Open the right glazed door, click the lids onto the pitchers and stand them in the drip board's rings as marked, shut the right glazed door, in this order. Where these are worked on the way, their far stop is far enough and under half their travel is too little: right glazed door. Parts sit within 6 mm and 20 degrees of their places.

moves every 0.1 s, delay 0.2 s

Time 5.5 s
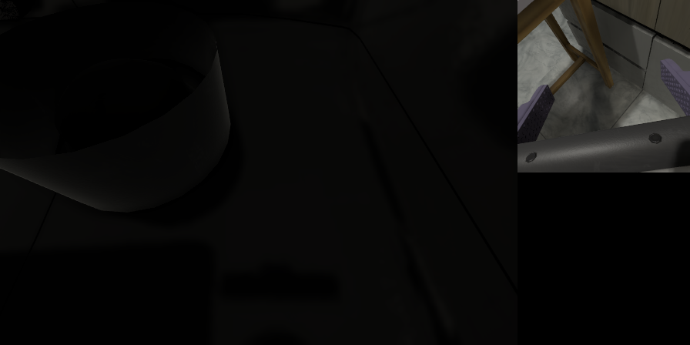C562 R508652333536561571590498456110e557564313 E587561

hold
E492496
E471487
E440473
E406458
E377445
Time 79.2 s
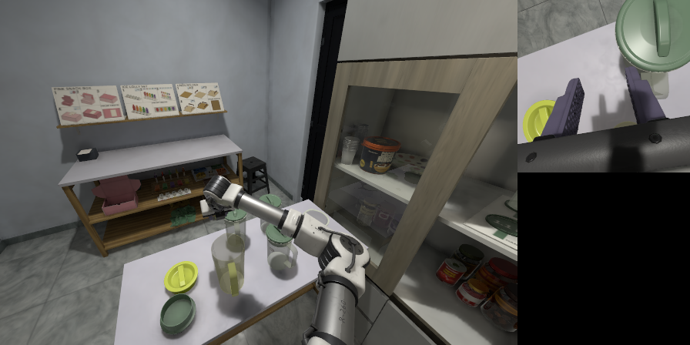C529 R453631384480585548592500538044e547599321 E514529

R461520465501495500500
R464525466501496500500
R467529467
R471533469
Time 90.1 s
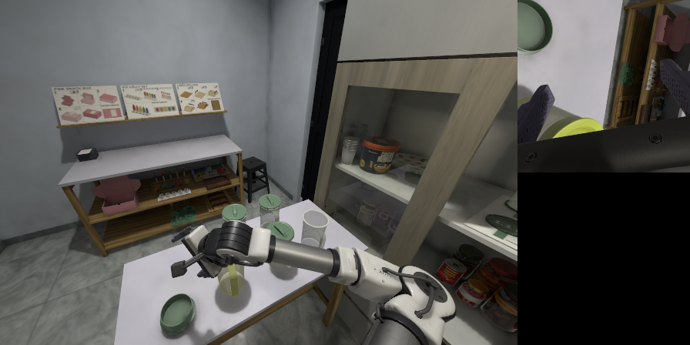C529 R448621333432566532436425518110e575599299 E514529

R484537484533465495500
R486541487535467495500
R489546489537471494500
R493550492538474494500
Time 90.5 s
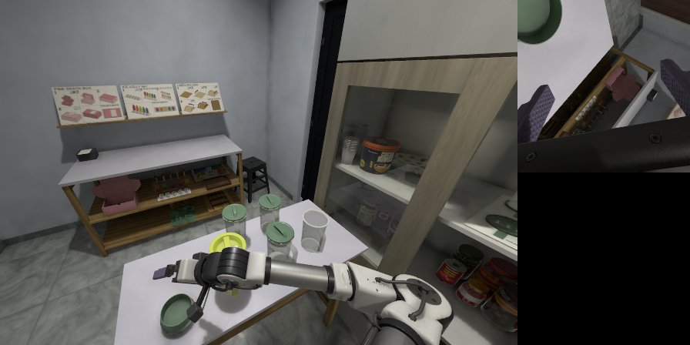C529 R440638326421557523441442443110e575604297 E514529

R498552496538479494500
R502551500537485494500
R502543503529492495500
R500532505519497496500e496540478
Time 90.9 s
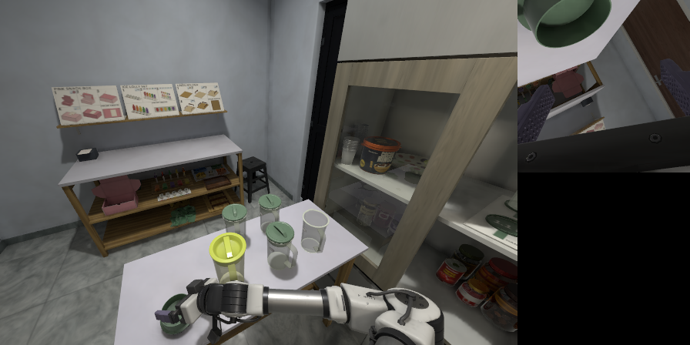C529 R439657324418549529458482411110e575615292 E514529

R500517504509499497500e496525486
R500506502e499509495
Re500501500
hold
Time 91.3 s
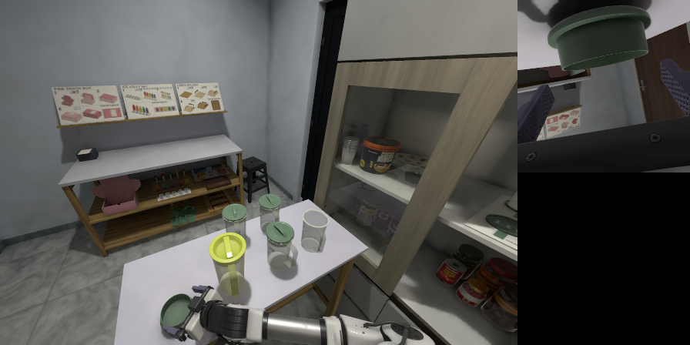C529 R439665326419547535461500408110e574626286 E514529

R499500500
R493505501
R487510503
R484514503500501500500
R485515503
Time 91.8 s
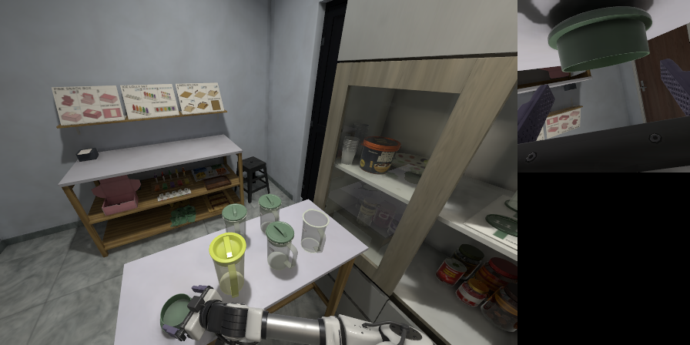C529 R437667326419547534461500408110e571629288 E514529

R489515502
R494513502
R497508501
hold
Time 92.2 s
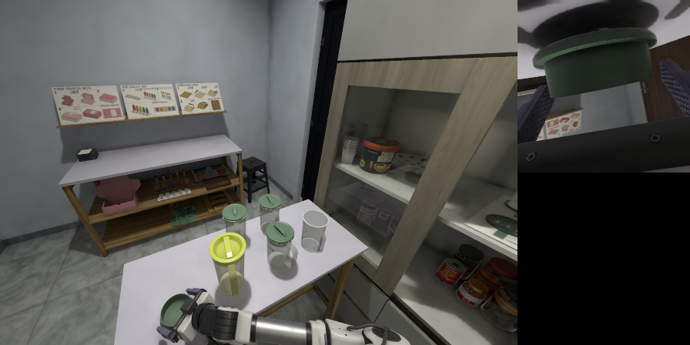C529 R431673327419547535460500408110e567635288 E514529

hold
R501500500500500500473
hold
hold
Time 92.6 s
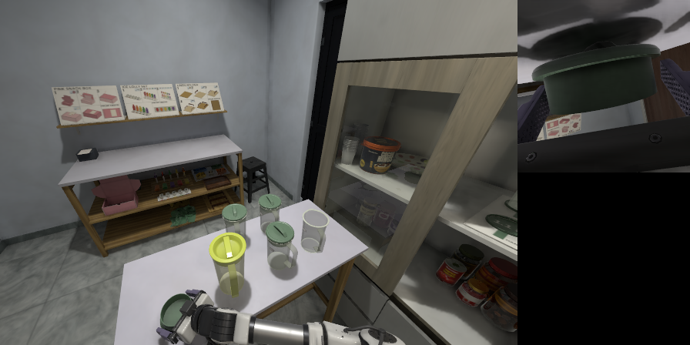C529 R431674327419547535460500408110e566636288 E514529

hold
hold
hold
hold
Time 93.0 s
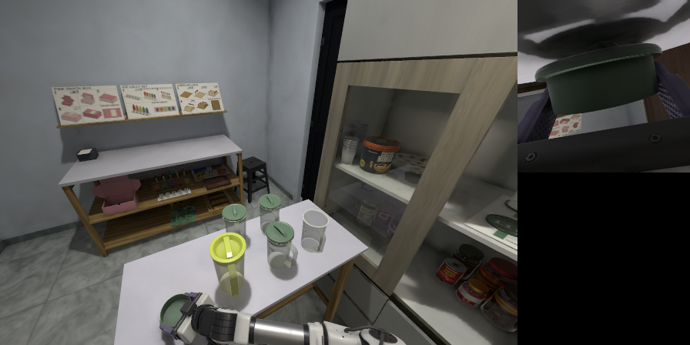C529 R431674327419547535460500408087e566636288 E514529

hold
hold
R500488498494503503500
R500477497487508507500
R501478495476515512500
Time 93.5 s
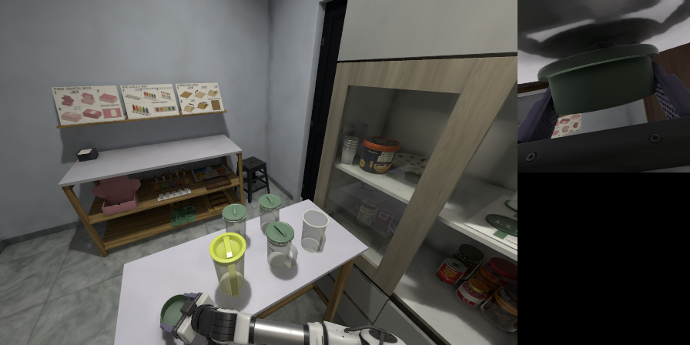C529 R431673327419547535459496409085e567636287 E514529

R502486493467520516500
R502492492463522518500
R501496493462522519500
R500498494462521519500
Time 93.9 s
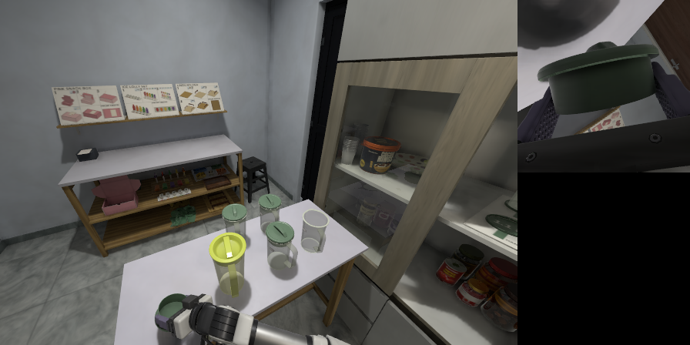C529 R432665324419545536442445440085e565646276 E514529

R500499496463521519500
R500500497462521519500e478529461
R500501498462521519500
R499502499462520519500
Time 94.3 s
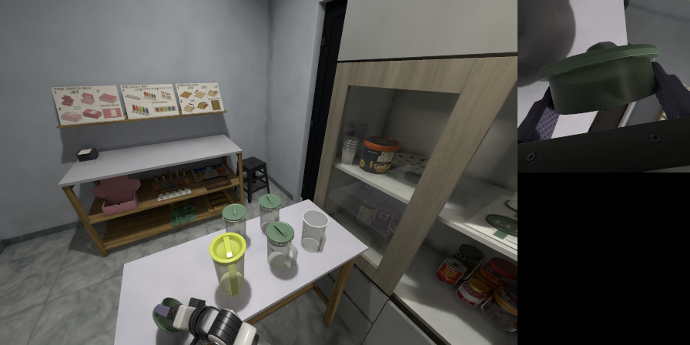C529 R432665323418544537450414491085e558659259 E514529

R498503500462520519500e475519471
R498504502461520519500
R498504503461520518500e474515478
R497504504461519518500e482509488
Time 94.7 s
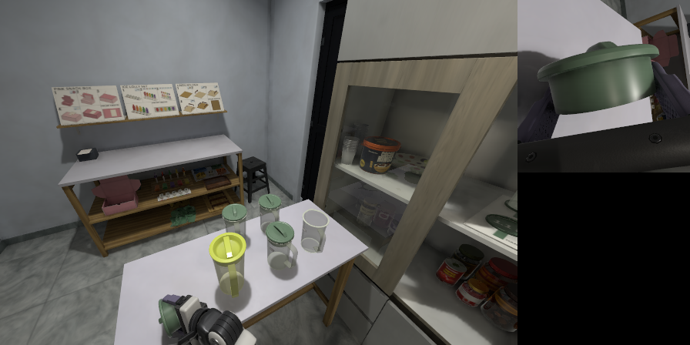C529 R431666323417541537486420558085e548667247 E514529

R496504506461519519500e491504498
R496506508461519519500e493503501
R496507509462519518500e494504502
R496511508468516516500e496502502
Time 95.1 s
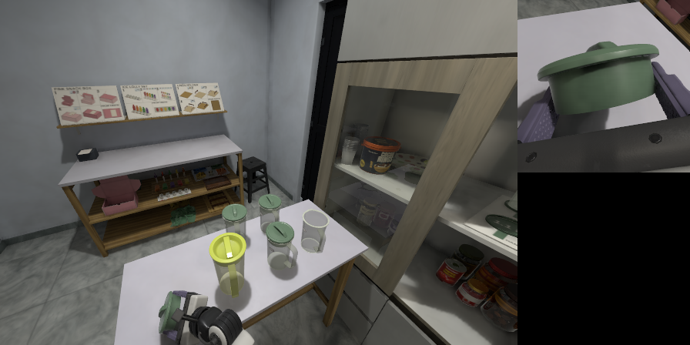C529 R430668326416540536523466591085e542670244 E514529

R497515506475512512500e502500503
R501517504486507507500e506497502
R503517500
R506515498
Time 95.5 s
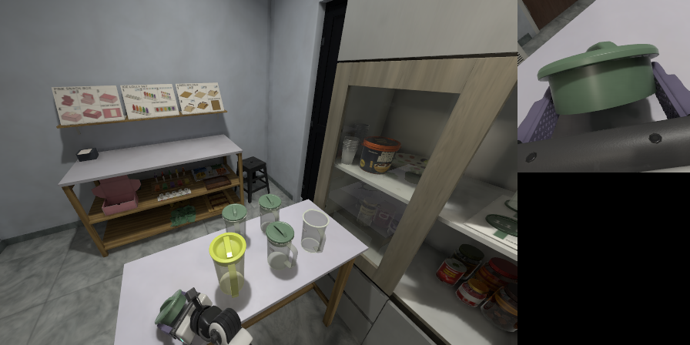C529 R429674328415539537539500592085e542670245 E514529

R507512497500500499500
R507509497
R507509497500500500525
hold
